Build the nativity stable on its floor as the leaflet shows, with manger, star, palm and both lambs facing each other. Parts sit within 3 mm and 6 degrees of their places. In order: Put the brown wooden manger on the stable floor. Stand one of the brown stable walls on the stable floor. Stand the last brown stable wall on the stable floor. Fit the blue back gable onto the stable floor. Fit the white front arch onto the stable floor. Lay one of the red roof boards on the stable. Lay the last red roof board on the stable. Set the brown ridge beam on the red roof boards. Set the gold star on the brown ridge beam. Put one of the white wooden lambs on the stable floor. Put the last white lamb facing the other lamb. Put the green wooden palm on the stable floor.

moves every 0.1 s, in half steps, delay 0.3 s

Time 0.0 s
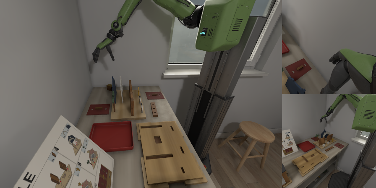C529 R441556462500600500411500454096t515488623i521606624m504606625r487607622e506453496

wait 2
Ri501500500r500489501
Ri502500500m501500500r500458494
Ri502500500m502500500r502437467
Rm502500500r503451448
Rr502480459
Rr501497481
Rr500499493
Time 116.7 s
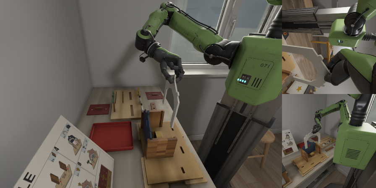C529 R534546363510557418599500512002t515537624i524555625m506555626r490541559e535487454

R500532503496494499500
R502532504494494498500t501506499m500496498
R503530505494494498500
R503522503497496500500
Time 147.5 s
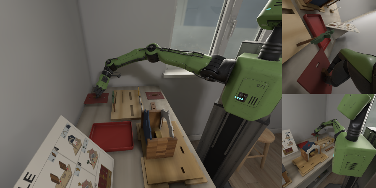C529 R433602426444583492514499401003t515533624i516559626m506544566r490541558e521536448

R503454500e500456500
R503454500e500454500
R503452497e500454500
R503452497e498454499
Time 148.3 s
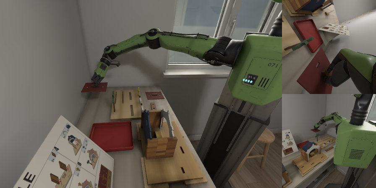C529 R433582426444583492514499401003t515533624i516559626m506544566r490541558e521516448

R503454500e500456500
R503452500e498454499
R503452500e498454499
R501452498e498454499
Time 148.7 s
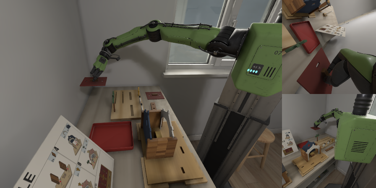C529 R433572426444583492513499401003t515533624i516559626m506544566r490541558e521506448

R501452498e500454500
R503454500e500456500
R503454500e500456500
R503458500e500456500
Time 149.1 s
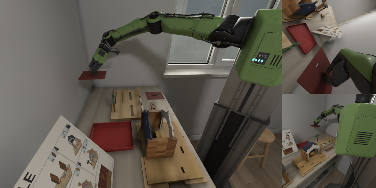C529 R433562426444583492513499401003t515533624i516559626m506544566r490541558e521496448

R503466500e502460501
R503474500e502470501
R501482498e500482500
R500490500
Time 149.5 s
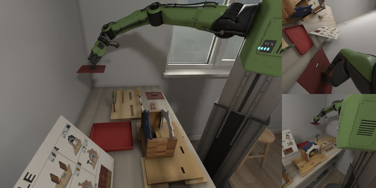C529 R433553426444582492513500401003t515533624i516559626m506544566r490541558e521487448

hold
hold
hold
hold
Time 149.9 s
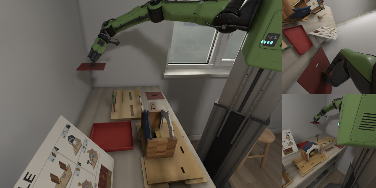C529 R433551426444582492513500401003t515533624i516559626m506544566r490541558e521484448

B498500501
B490500504
B475500508
B460500512
B451499515
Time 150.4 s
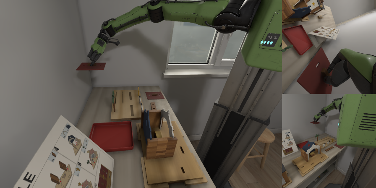C529 R434551426444582492513500401003t515533624i516559626m506544566r490541558e522484449

B449499516
B454499514
Rt502508498m500501499r500501500 B466500510
B483500505
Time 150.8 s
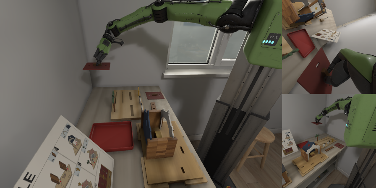C529 R444551431444582490517499401003t515533624i516559626m506544566r490541558e532484458

B490500507
R495502491 B482500519
B467499535
R510492503 B454498547
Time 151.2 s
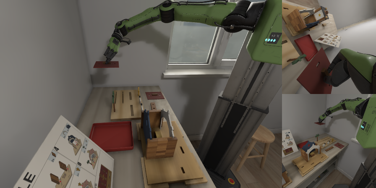C529 R452551436444582488520499402004t516533625i516559626m507545565r490542558e538484463

B449498551
B452498548
B461498540
B476499524
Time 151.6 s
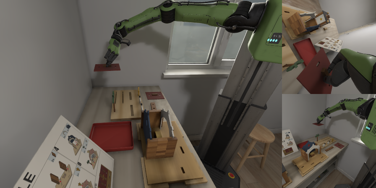C529 R459551424446582482530500405004t516533625i516559626m507545565r490542558e542484462

hold
R497502497t499508498
hold
R502498501
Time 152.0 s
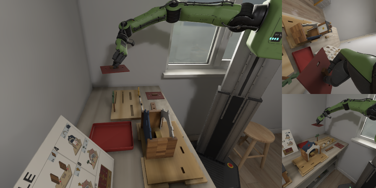C529 R467551416448582477540499408004t516533625i516559626m507545565r490542558e545484462

hold
hold
hold
hold
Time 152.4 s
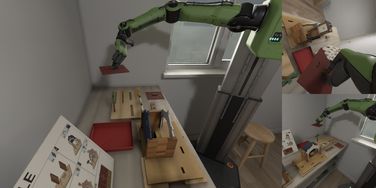C529 R466551417448582477539500408004t515533625i516559626m507545565r490542558e544484462

R508524468493512499500
R519546441484524497500
R531554430481528498500
R537550429480526499500t502508498
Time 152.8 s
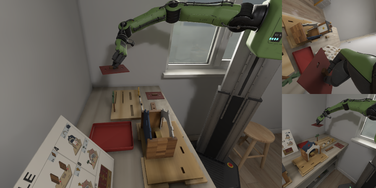C529 R466551416448582477538499408004t515533625i516559626m507545565r490542558e545485463

R544544430479524504500
R547540433481524505500
R553532432482522506500
R558526431484520507500
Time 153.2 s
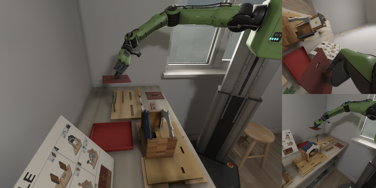C529 R473563401444580477520486403004t515533625i516559626m507545565r490542558e547493469

R561516434485520509500
R564510436487520510500
R565500439490520510500
R564494441492520509500
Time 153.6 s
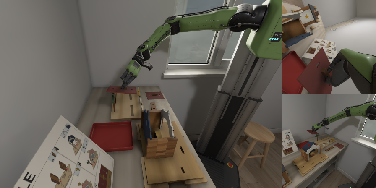C529 R484569387437574477505474404004t516533625i516559626m507545565r490542558e552508474

R564488444497518510500
R564484446501518508500
R562480452506518505500
R559482455512516504500
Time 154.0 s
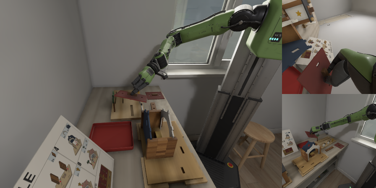C529 R497569375429568483492468406004t516533625i516559626m507545565r490542558e559529472

R557486456519512502500
R554490456523508498500
R548498457528502494500
R542506457532498492500
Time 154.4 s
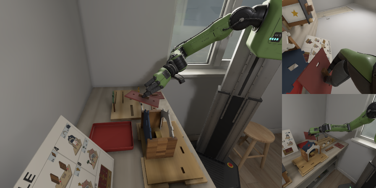C529 R510565365425566496481473405004t516533625i516559626m507545565r490542558e570550458

R535514457532494490500t499508498
R528520456533490488500
R521526458533486488500
R517528460531486487500
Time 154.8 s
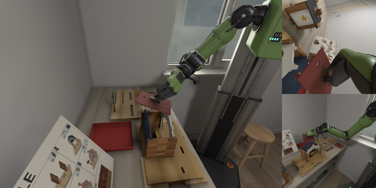C529 R520565356428568511480494402004t516533625i516559626m507545565r490542558e579561436

R512532463529486487500
R509536466529484487500
R507542469530484486500
R503544471530484486500t501507498
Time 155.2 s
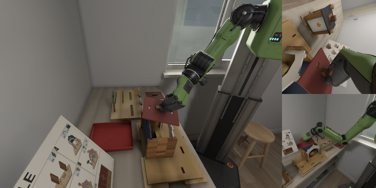C529 R525571348433571521490519402003t514533625i516559626m507545565r490542558e584563418

R500544477526486487500
R500540484522488489500
R501524493513494493500
hold
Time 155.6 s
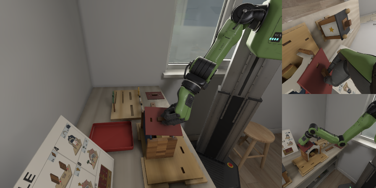C529 R526580342437572529504541409004t515533625i516559626m507545565r490542558e585560406

hold
hold
hold
R500506497
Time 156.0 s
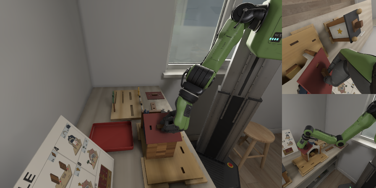C529 R526584341439572533510548413004t515533625i516559626m507545565r490542558e585559404

R498512499498502499500
R499514502
R500510503
R501508506
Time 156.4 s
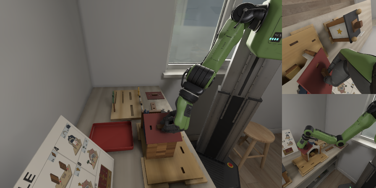C529 R526585340439573532510547412004t515533625i516559626m507545565r490542558e585559404

R501508506500500500500
R499508504
R499508504
hold
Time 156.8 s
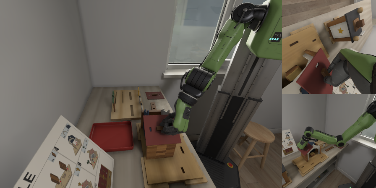C529 R526588341440573533509547412004t515533625i516559626m507545565r490542558e585559405

Rt502508498
R499506502501500498500
hold
hold
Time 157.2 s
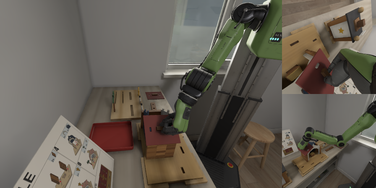C529 R526588341439573533509547412003t514533624i516559626m507545565r490542558e585560405

R500500500
R500494497
R499488492
R500486490500500497500
R502490494
hold
